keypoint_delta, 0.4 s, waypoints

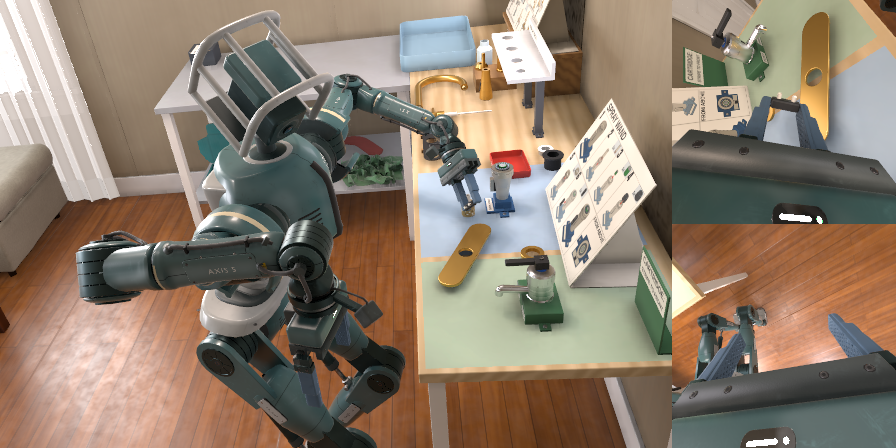R -104 696 678, 0 100 0, -34 0 -94, 110. L 213 905 1387, 18 61 -77, -51 73 45, 35. Base. Camera 1023, -7 55 83, 99 13 0

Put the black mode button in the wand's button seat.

L514521558482443454507490500 B500500500
